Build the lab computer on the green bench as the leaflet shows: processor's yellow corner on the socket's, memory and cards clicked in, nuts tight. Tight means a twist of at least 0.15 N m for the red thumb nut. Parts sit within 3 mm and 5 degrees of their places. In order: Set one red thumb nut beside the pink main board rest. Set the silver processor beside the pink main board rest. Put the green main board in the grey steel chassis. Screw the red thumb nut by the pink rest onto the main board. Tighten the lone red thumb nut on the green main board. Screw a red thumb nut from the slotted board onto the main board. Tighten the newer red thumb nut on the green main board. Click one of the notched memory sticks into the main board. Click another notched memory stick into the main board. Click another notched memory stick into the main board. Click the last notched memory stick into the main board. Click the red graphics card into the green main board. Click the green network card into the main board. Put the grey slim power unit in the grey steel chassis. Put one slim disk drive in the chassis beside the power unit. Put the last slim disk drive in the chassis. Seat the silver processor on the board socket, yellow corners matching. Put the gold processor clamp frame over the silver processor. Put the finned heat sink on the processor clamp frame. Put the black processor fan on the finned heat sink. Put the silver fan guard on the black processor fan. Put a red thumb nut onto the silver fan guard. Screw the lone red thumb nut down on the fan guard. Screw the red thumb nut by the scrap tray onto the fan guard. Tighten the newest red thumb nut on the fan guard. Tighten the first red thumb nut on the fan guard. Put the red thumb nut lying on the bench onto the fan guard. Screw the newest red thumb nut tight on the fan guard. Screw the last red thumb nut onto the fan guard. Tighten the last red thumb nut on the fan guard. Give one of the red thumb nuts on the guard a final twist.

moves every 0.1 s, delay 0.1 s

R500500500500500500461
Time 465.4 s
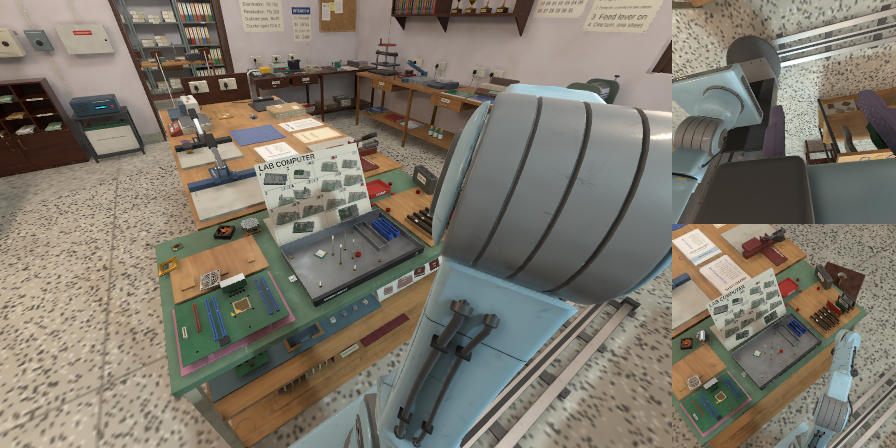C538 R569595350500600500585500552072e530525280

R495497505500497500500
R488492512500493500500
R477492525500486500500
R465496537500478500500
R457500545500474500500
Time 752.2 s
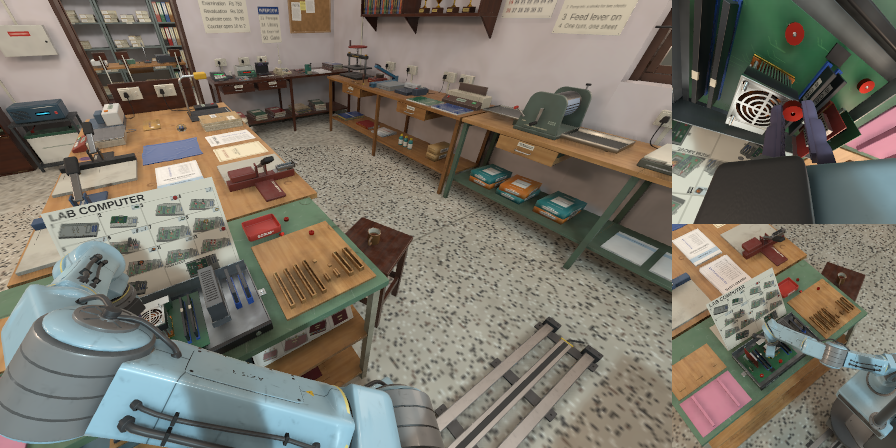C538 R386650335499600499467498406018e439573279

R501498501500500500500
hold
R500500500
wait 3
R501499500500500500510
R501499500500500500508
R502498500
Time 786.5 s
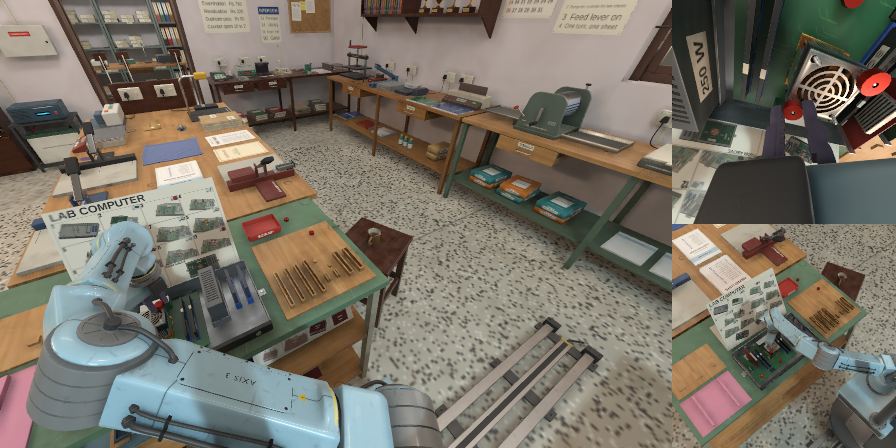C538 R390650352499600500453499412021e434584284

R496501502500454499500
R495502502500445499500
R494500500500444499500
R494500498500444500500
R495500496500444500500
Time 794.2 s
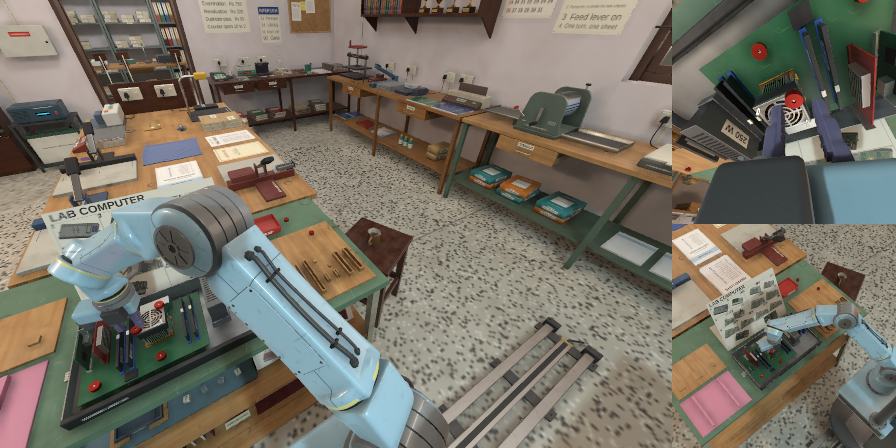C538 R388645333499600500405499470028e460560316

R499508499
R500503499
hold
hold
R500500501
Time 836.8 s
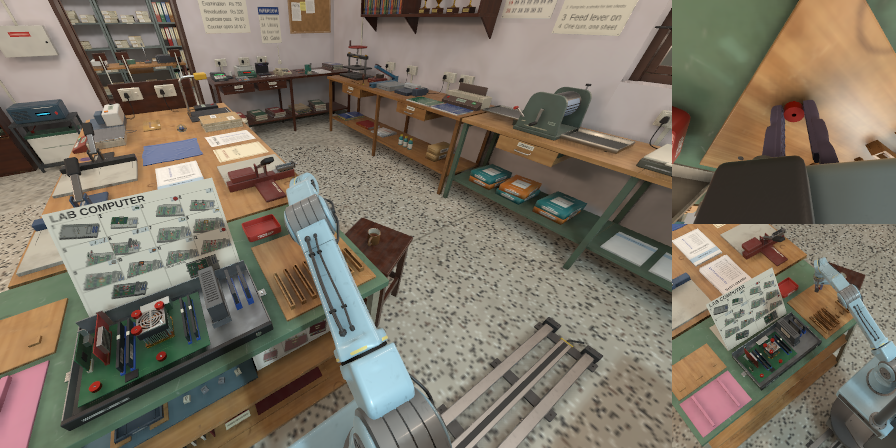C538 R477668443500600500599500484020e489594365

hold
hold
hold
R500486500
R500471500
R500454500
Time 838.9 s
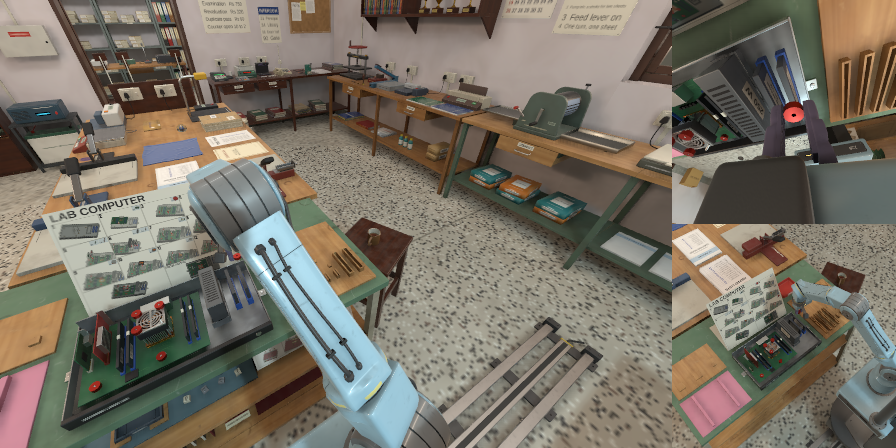C538 R427640379500600500590500543019e470554321

R462500451500487500500
R462500450500487500500
R461500450500486500500
R462500453500487501500
R466501456500488501500e485504479
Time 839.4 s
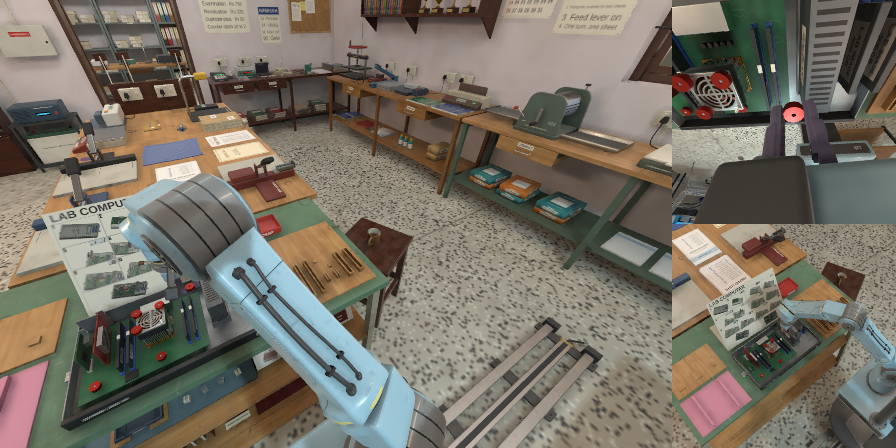C538 R406640352500600500576500565019e464552308

R471504462500490500500
R481510475499493500500
R491514488499496500500
R497510496
hold
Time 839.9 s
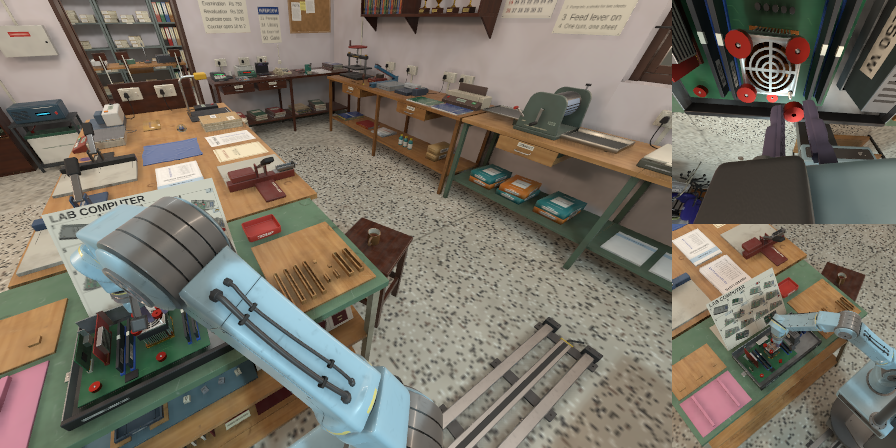C538 R394644337500600499566501575019e457555301

hold
R500500500
hold
R500503500
R500505501
R499505501
R499503500
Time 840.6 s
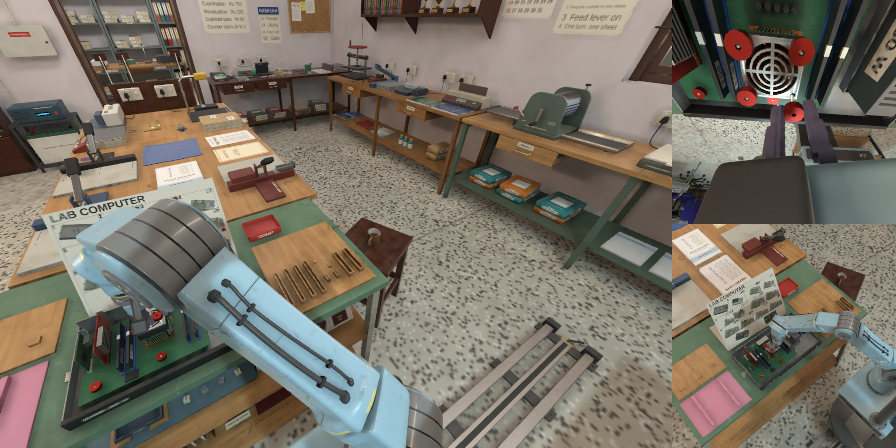C538 R394646337500600499566501575019e456556301

R500502500
R502502501
R501501501
R499500501
R498501501
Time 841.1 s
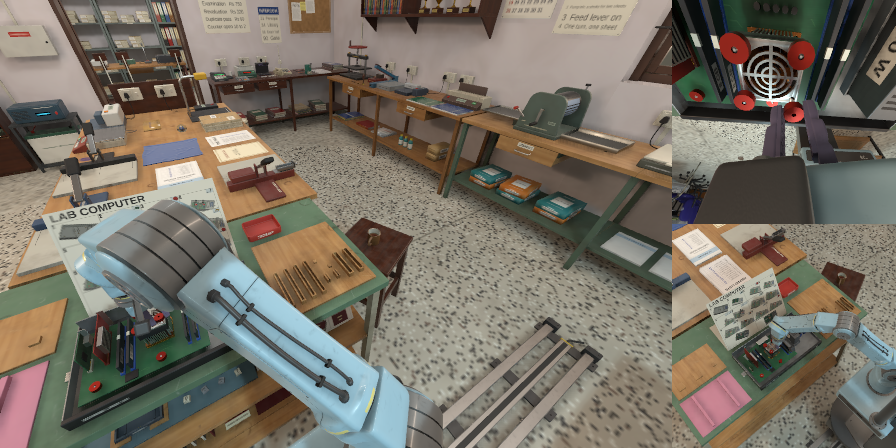C538 R394647337499600499566501575019e456557301

R498501499
R499501498501500500500
R500501498
R501501498
R502501500
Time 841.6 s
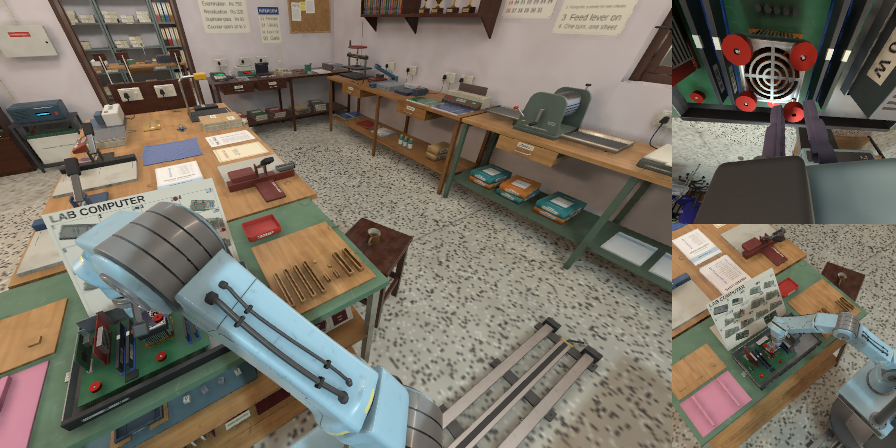C538 R394648337500600500566500575019e455557301

hold
R501501501
R500501501
R499501501
R499501500
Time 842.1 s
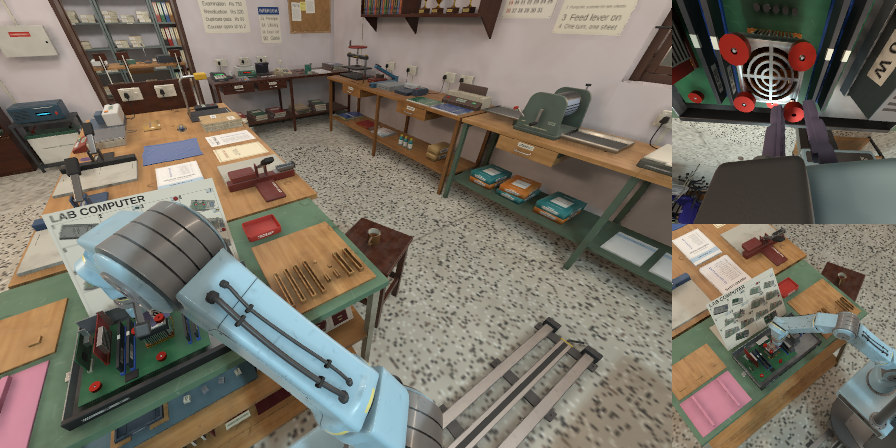C538 R394648337500600500566500575019e455557301

R500503500
R500504499
R500504500
R500503500
hold
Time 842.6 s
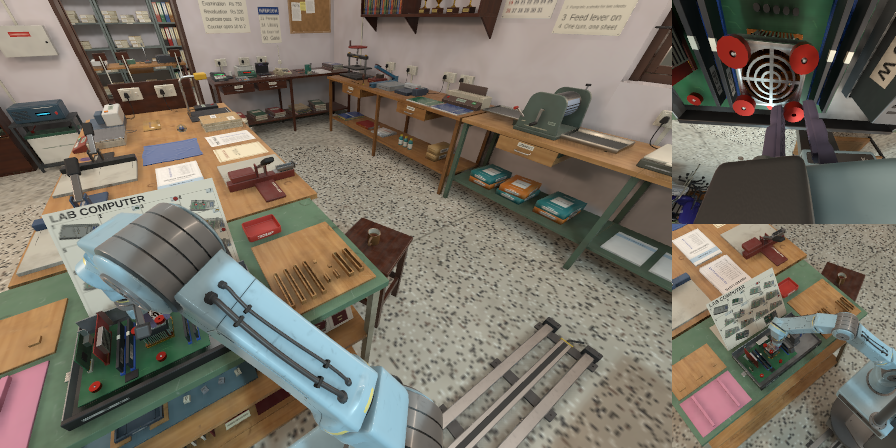C538 R394650337500600500566500575019e455558301

hold
R500501500500500500510
R500500500500500500507
R500499501
R498499503
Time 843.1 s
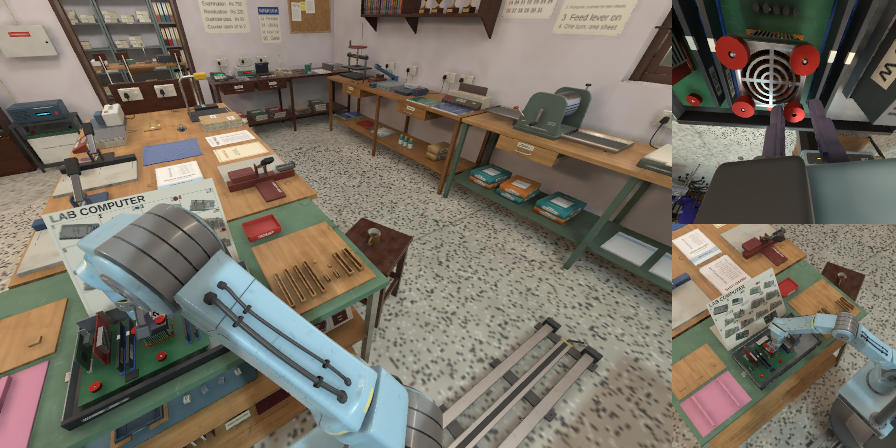C538 R394650337500600500566500575026e455558301

R497499505
R497500506
R498500506
R498500506
R500500507
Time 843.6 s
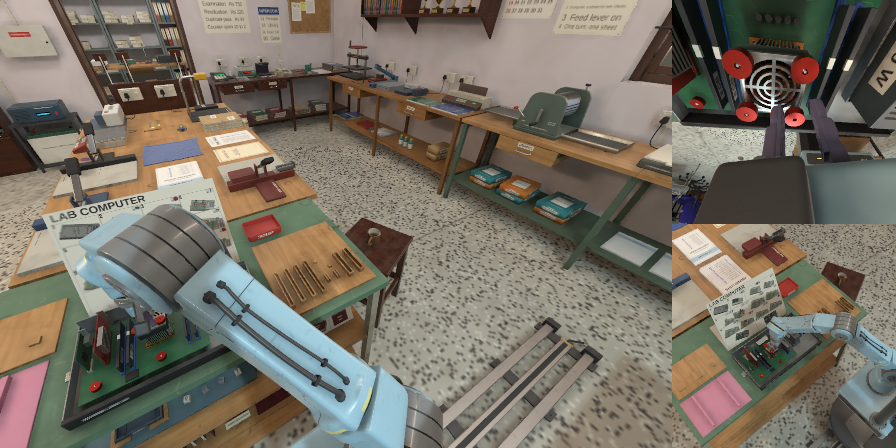C538 R393650339500600499566501575026e454559303

R502500507
R504500507
R506500507500500500500
R507500506
R506500504
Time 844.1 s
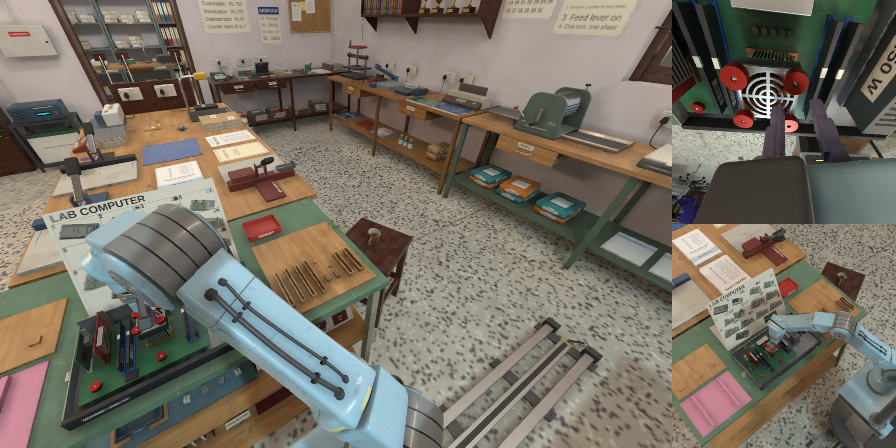C538 R393650342499600500566501575026e454560304

R506500503
R506500503
R507500503
R505500501
hold
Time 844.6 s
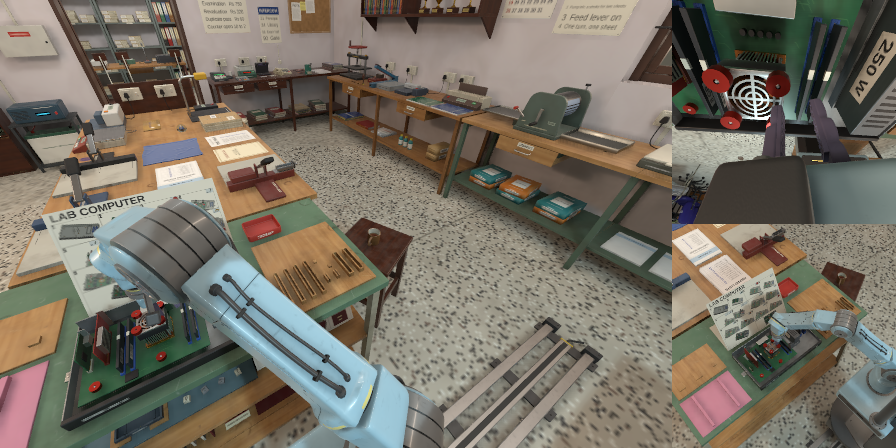C538 R395650344499600500566501575026e455559305

hold
R502500499
R506500496
R510500492
R511500488
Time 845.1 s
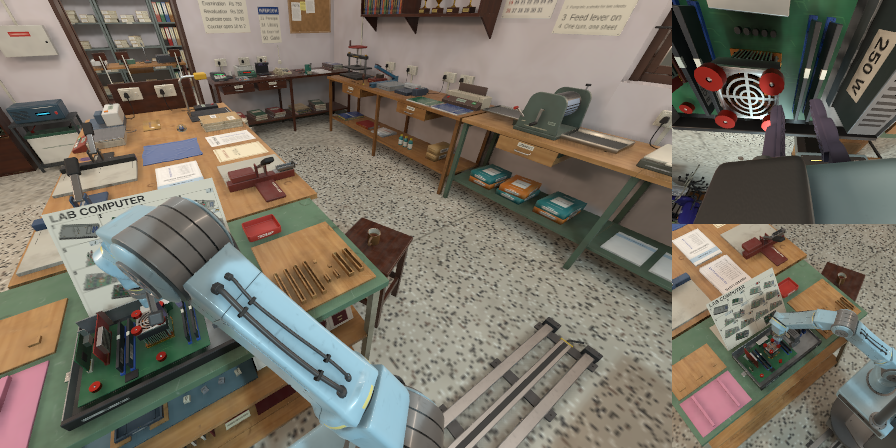C538 R397650344499600500567501575026e456558305

R509500486
R502499485
R495499485
R489499486
R485499489
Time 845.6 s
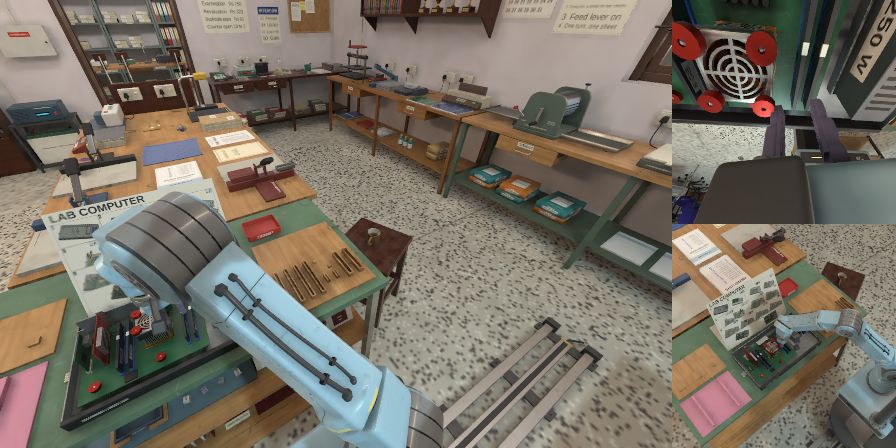C538 R400650339500600500567500574026e458555302

R483499499
R483499508
R487499513
R491500513
R498500513
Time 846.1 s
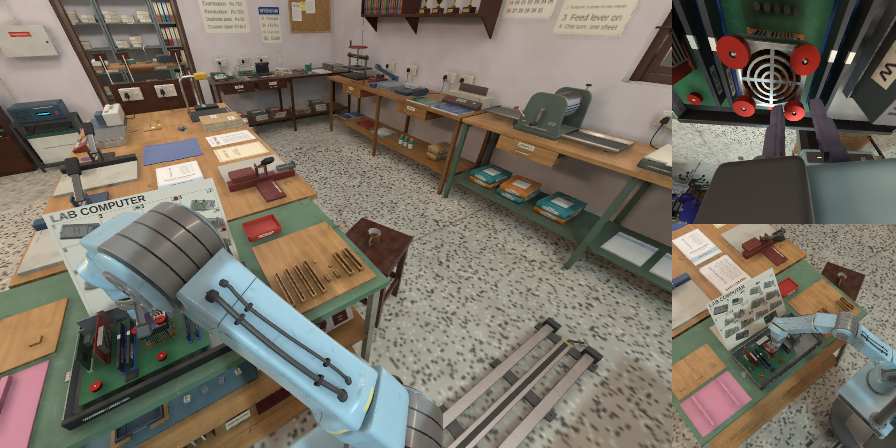C538 R394650338500600499566501575026e455558302

R505500514
R511500514
R514500510
R513500500
R513500493
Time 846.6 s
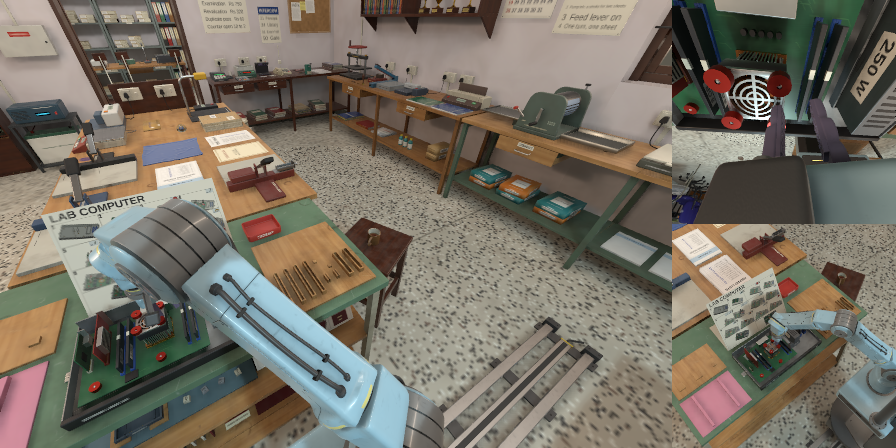C538 R395650344499600500566501575026e455559306

R512500488
R509499487
R502499486
R495499485
R489499486
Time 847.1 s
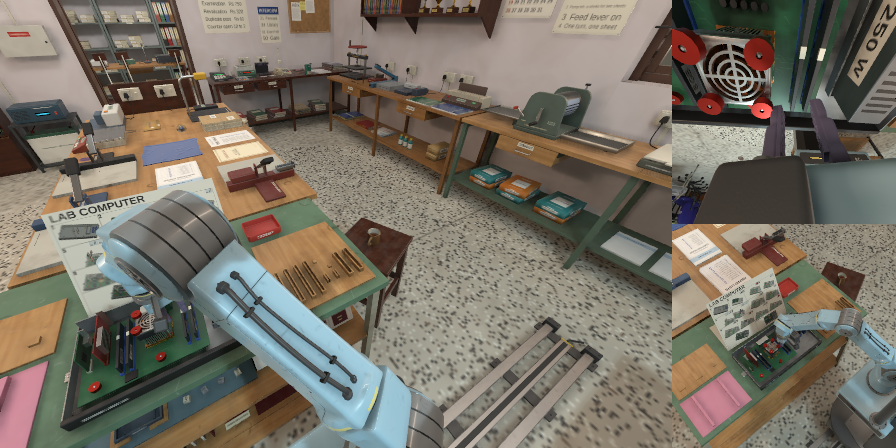C538 R401650340500600500567500575026e458555303

R485499490
R483499498
R483499508
R487499513
R491500513
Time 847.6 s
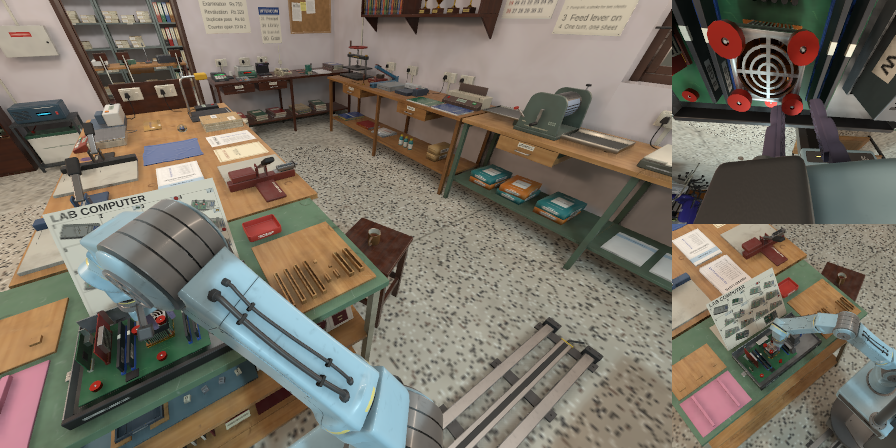C538 R395650337500600499566501575026e456557302

R498500514
R505500514
R511500514
R513500510
R505500506
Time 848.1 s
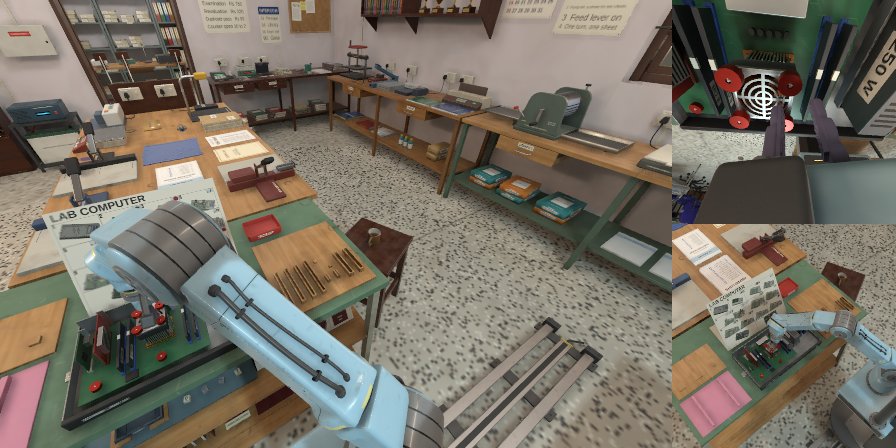C538 R394650343499600500567501575026e455559305

R498500503
R492500498
R489500492
R490500488
R493500486
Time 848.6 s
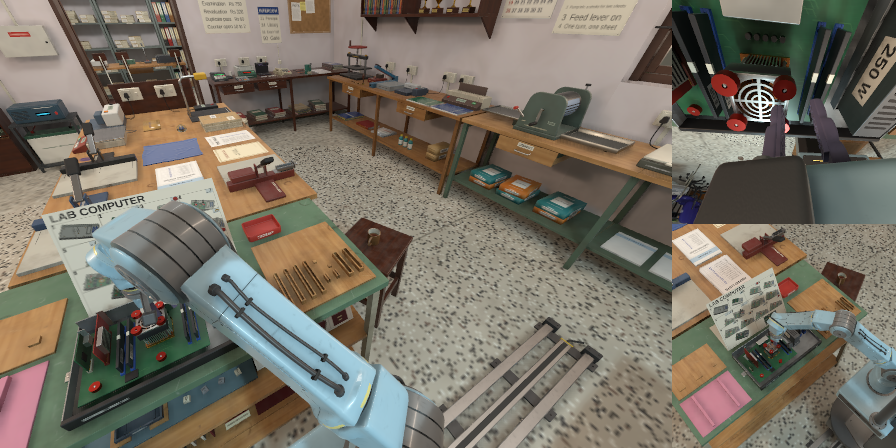C538 R393650343499600500566501575026e454560306

R500500487
R505500490
R507500494
R507501497
R505501499
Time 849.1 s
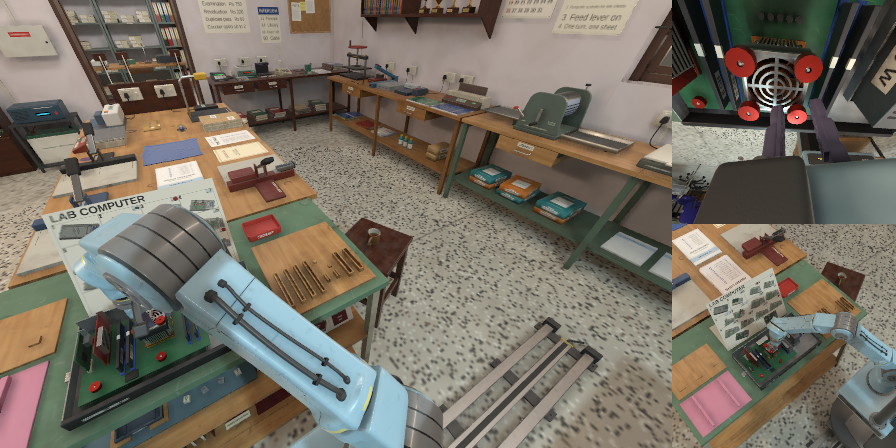C538 R393650337499600500566501575026e454559302

hold
hold
hold
hold
R500501502500523500473
R499500504500546500500e490505485
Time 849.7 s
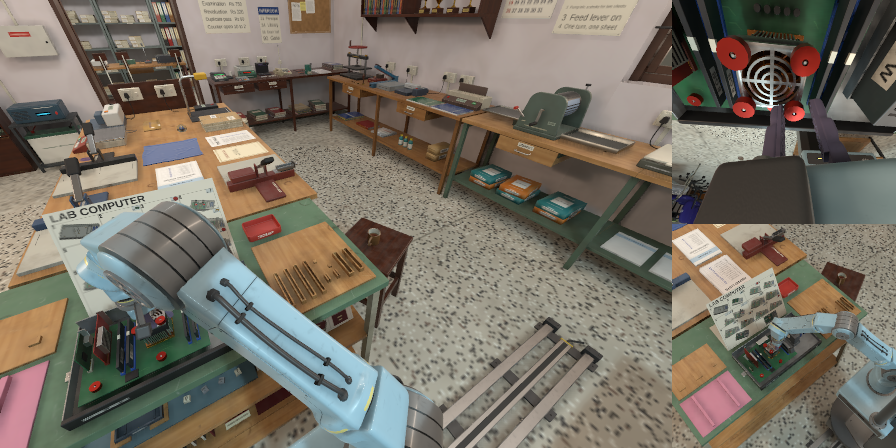C538 R394650337499600499566501575026e455558302

R499500506500554500500
R499500506500554500500
R500500506500554500500
R500499506500554500500
R501499505500555500500
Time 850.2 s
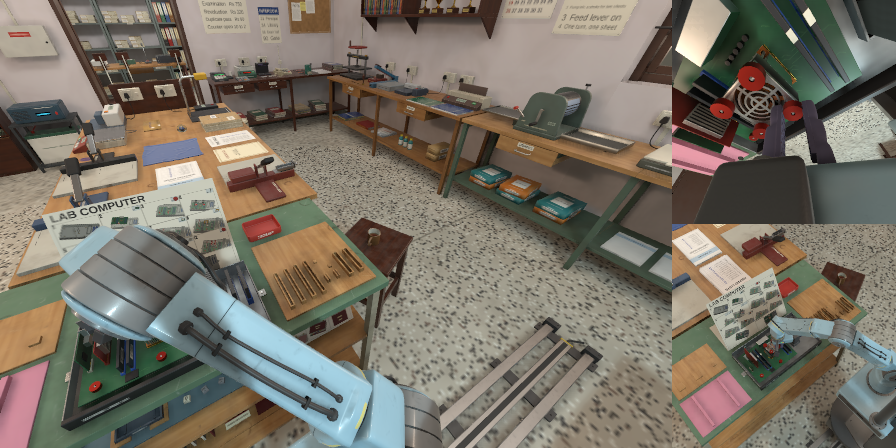C538 R393650339499600499600501490018e450561295

R502499505501555500500
R503499505501554500500
R503499504500553500500
R504498503500553500500
R504498502500554500500e489513481
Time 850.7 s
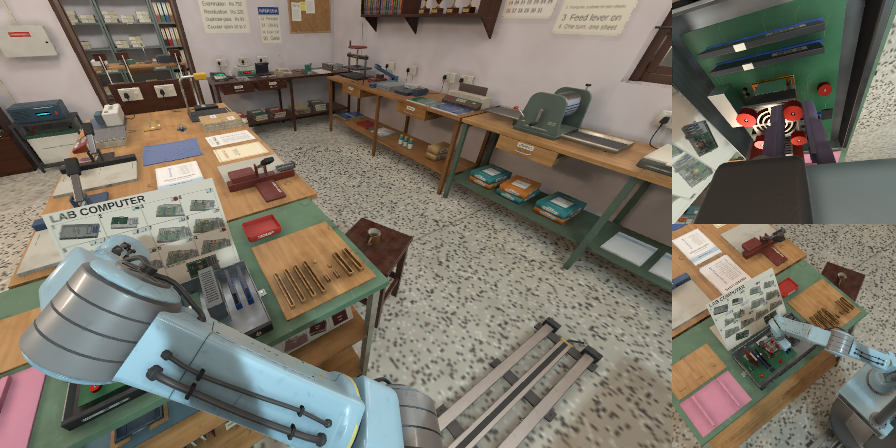C538 R395650341500600499543499410018e445565287

R504498501500555500500
R504498500501550500500
R502498501501531500500
hold
hold
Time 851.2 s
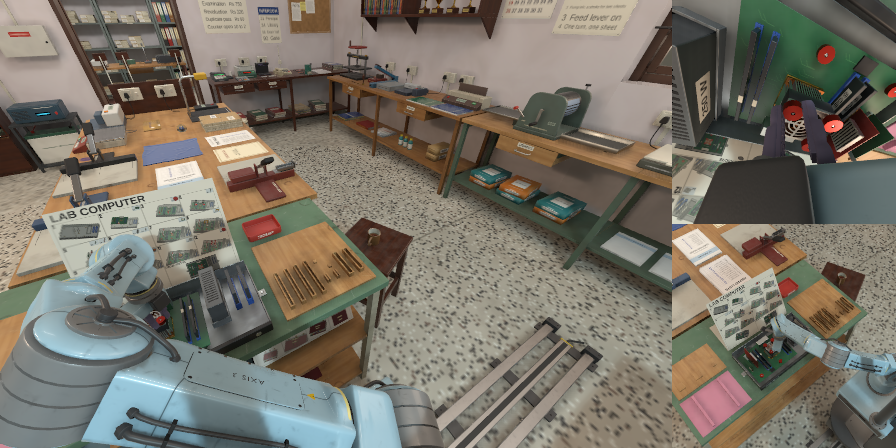C538 R397651341500600499458499409018e440572278

hold
R500497502500500501510
R500497503500496501508
R498497504501476500500
R496500502501455500500
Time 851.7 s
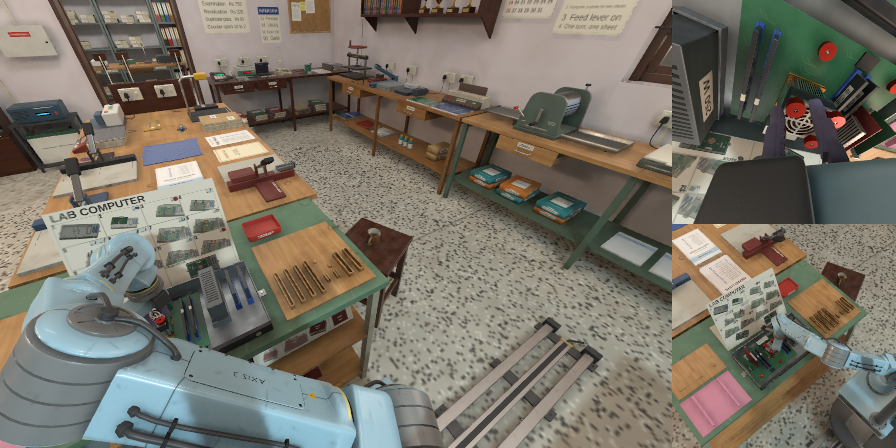C538 R397650342499600499463499407026e440571278

R495501501500445500500
R494500499500443499500
R494500497500445499500
R495500496500445500500
R496500496500444500500
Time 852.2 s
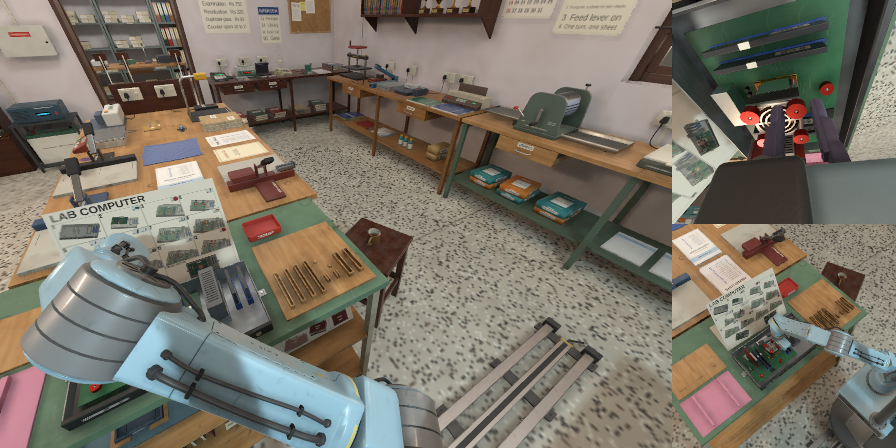C538 R394650341500600500561500421026e445565288

R497500495500444500500
R498500495500444500500
R499500494500444499500
R500501494500445499500e508495511
R501500494500445500500e509494511
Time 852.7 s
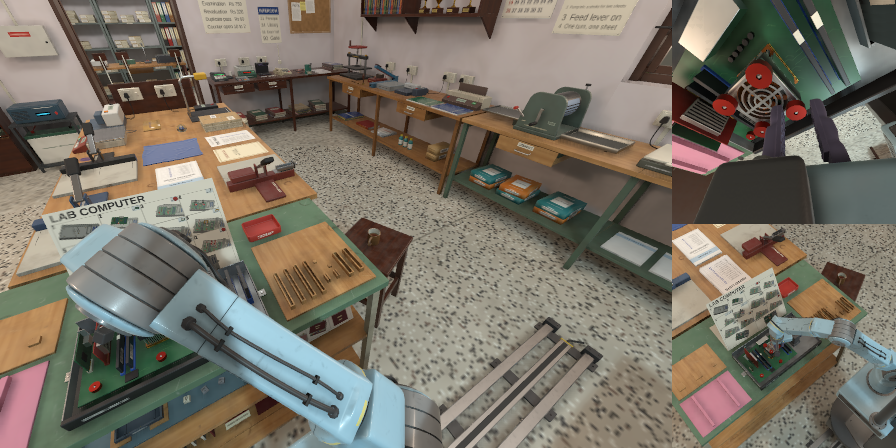C538 R393650339500600500599500516026e451560296

R503500495500443500500e511493513
R505500496500443500500
R505501496500445500500
R505500497500445500500
R506500499500444500500
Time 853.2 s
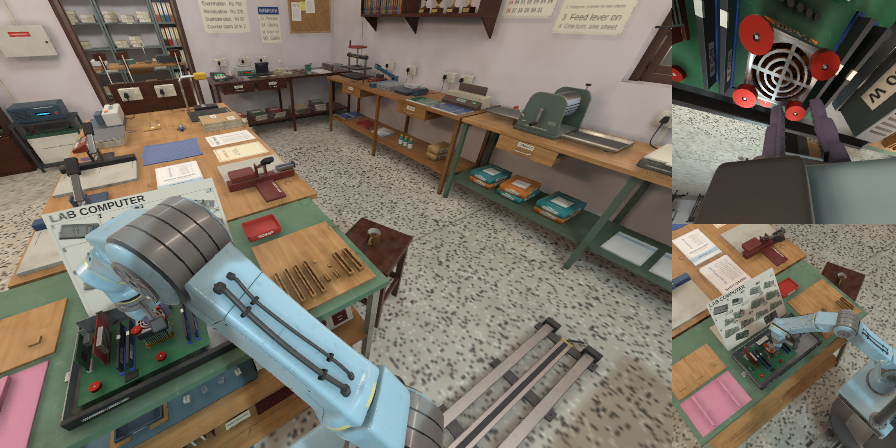C538 R395650336499600500532501595026e456557304

R506500501500445500500
R506500501500445500500
R505500502500444500500
R505500504500444500500
R504501504500446500500
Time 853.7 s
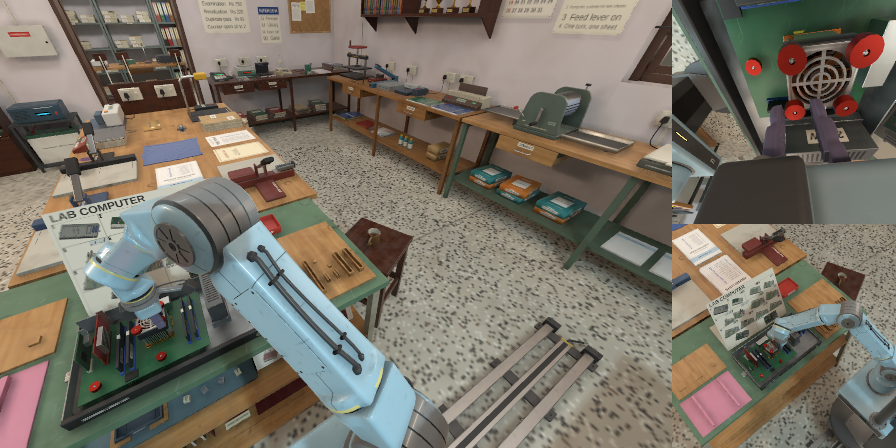C538 R398649337499600500433500574026e463556313

R503501505500445500500
R501500505500446500500
R499500505500447500500e505505515
R498500505499447500500e504506514
R498501503499466500500
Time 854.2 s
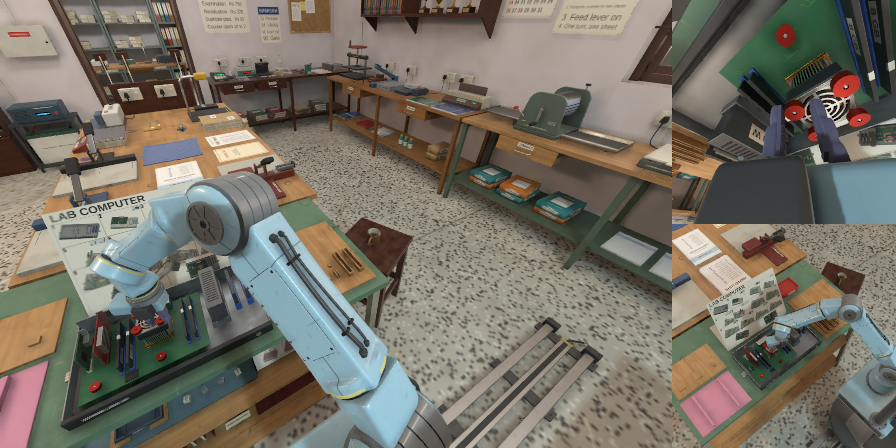C538 R398650340500600500402500479026e467558323

R499500501500488500500
hold
hold
R500500498500523500473
R500501496500545500500
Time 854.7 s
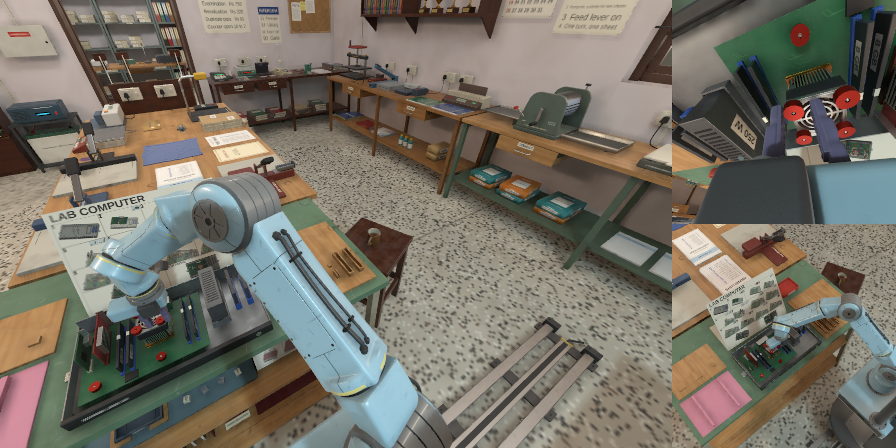C538 R398650340500600499407499464026e467559325

R499501495500553500500
R498500495500555501500
R497500496500555501500
R496500496500556500500
R495500497500557500500
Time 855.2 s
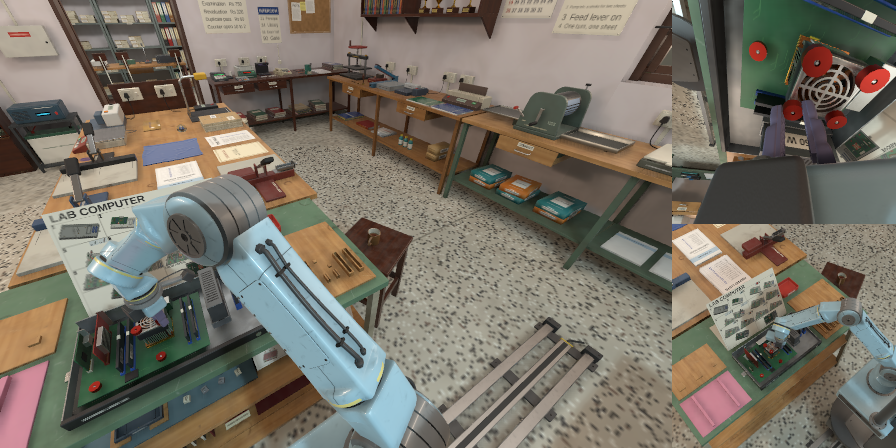C538 R398650338499600499420500560018e464556317

R495500498500555500500
R495500499500544500500
R496500500500530500500
R501500501500486500500
hold
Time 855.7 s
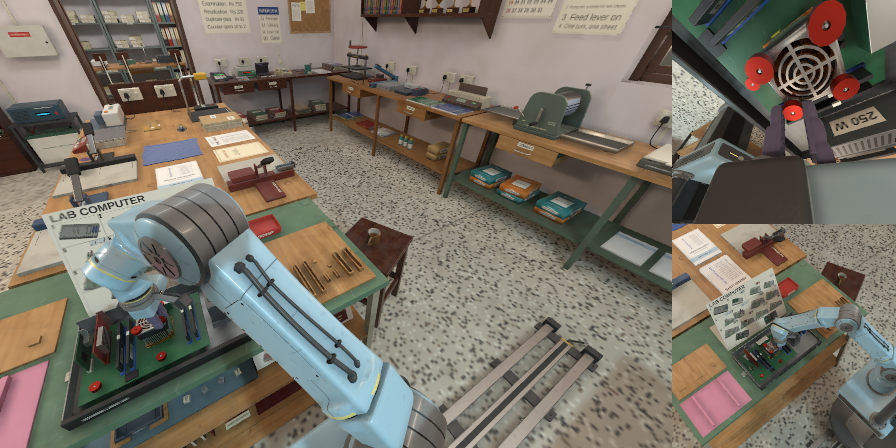C538 R396650337500600499479501598018e460556310

hold
hold
hold
R498500500500520500500
R496500500501541500500
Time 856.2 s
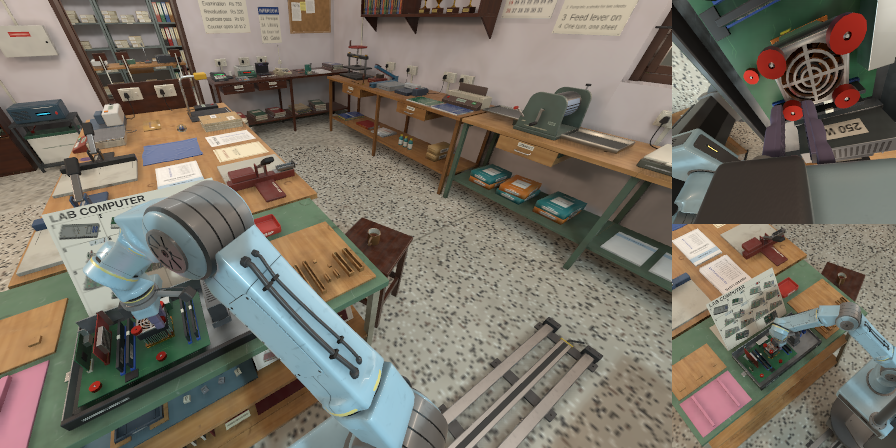C538 R397650337499600499465501594018e461556312

R495500501501549500500
R496500502500549500500
R496500503500550500500
R497500504501551500500
R498500505501550500500
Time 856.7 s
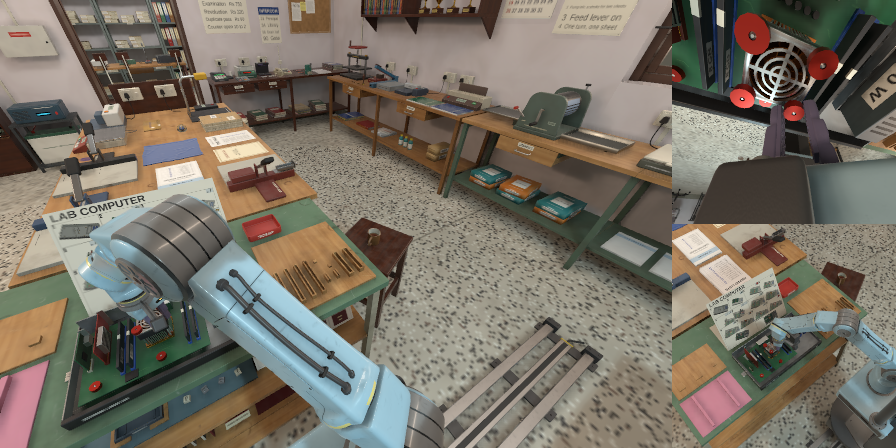C538 R395650337499600499552501586020e457557305

R498499505500547500500
R499499504500529500500
hold
hold
R501500501500502500500
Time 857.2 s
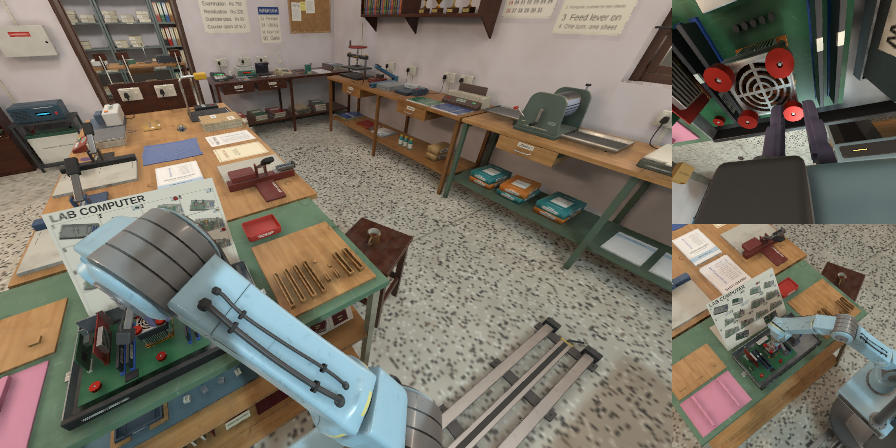C538 R394650338499600500588501548019e454558300

hold
R501500501500502500510
hold
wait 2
R501498502
R501493501
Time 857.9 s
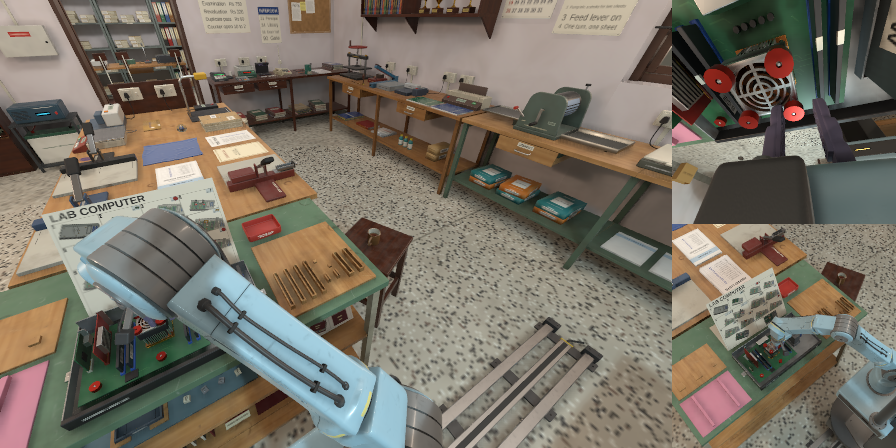C538 R394650338499600499589501546029e454558300

R500488501
R500489500
hold
hold
hold
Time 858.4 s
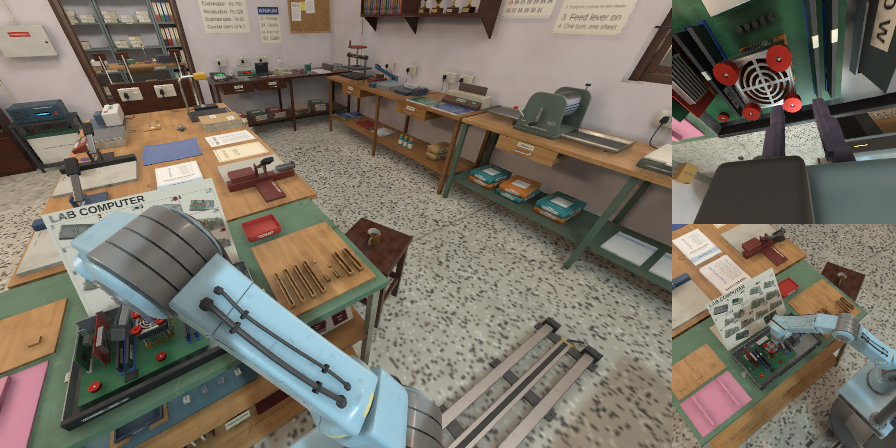C538 R394646338499600500589501546029e455557299

R500500500
hold
R498497503
R494492509
R488495518
R483504527
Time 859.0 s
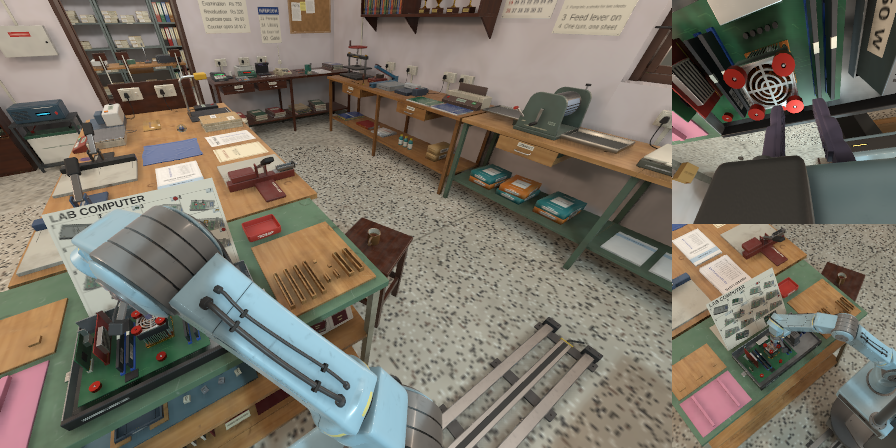C538 R392644341499600500589501546029e454558300

R485511524
R493512513
R499509503
R501507500
R501504500
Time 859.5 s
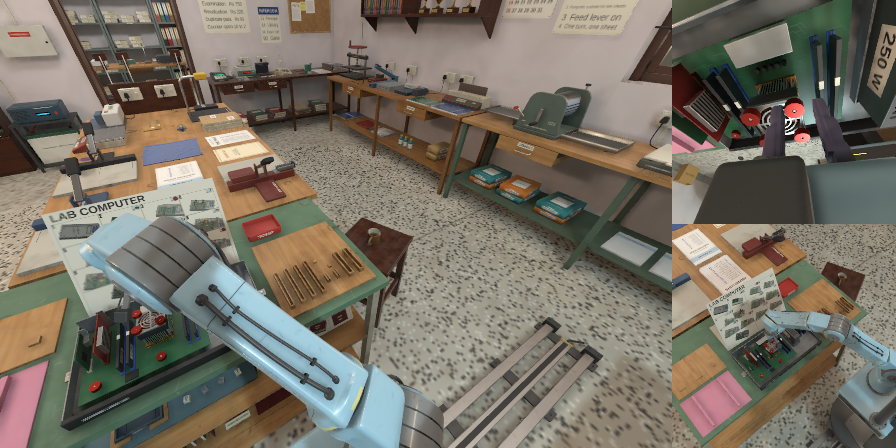C538 R387649349499600499589501546029e449566307

R500501500
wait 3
R501500500500500500471
R501500501500503500500
R501500502500520500500
R501500504500539500500e492505488
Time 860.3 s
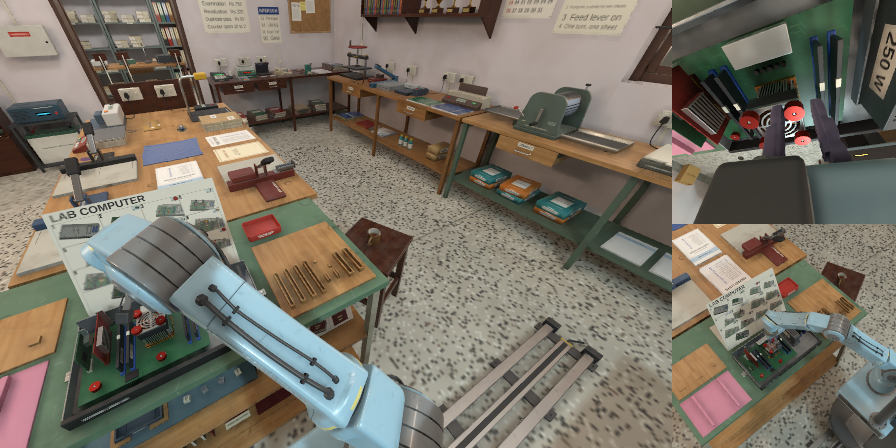C538 R387650349499600499590501545023e449566307

R501500505500547499500
R502500505500549499500
R502500504500549500500
R503500504500550500500
R504500504500550500500
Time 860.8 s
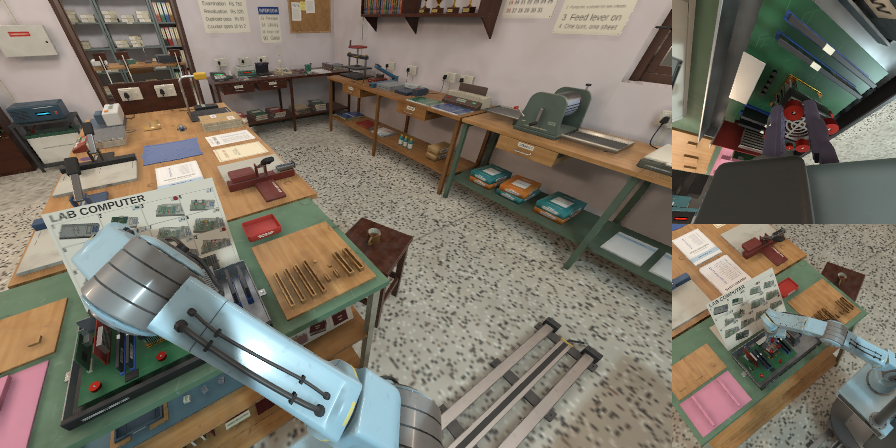C538 R387650351499600500593501464020e445569301

R504500503500546500500
R502500501500529500500
hold
hold
R500500500500501500500
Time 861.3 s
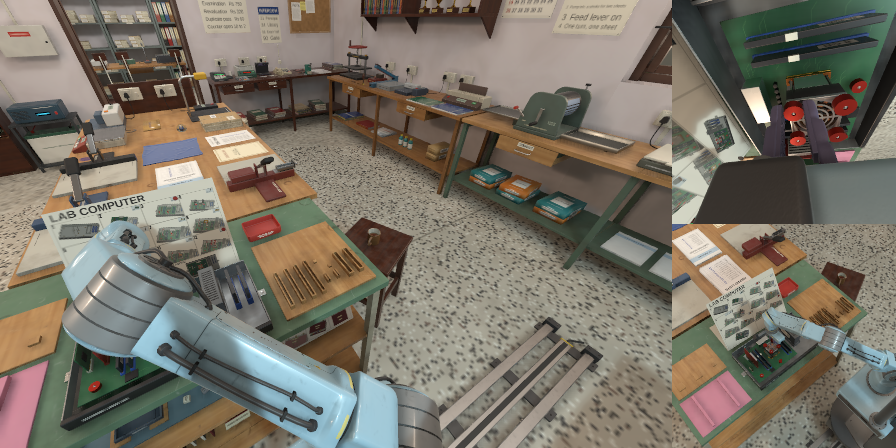C538 R388650352500600499555500416019e442572297

R500500500500501500510
hold
hold
hold
R500499499
R500494500
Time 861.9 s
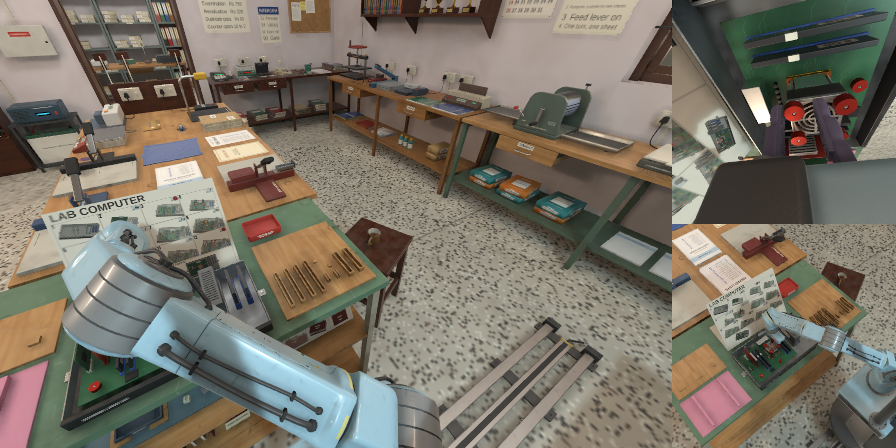C538 R388650352499600499554500416029e442572297

R499487501
R499474501
R500465501
R500459500
R500459500
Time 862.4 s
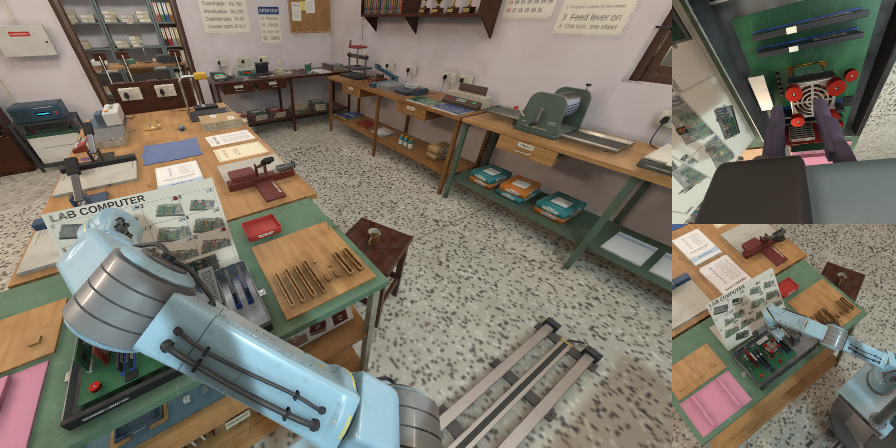C538 R388640352499600500554500416029e445568297

R500460500
R500462500
R499467500
R499476500
R500487500
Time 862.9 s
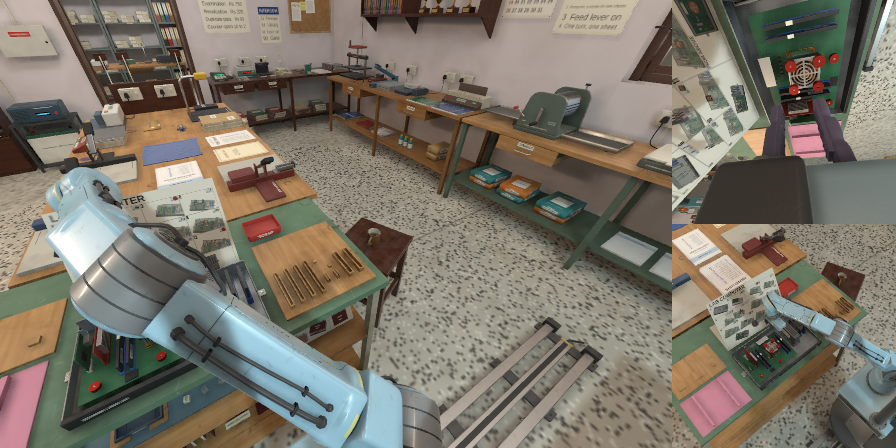C538 R388618352499600500554500416029e449563298

hold
hold
hold
hold
hold
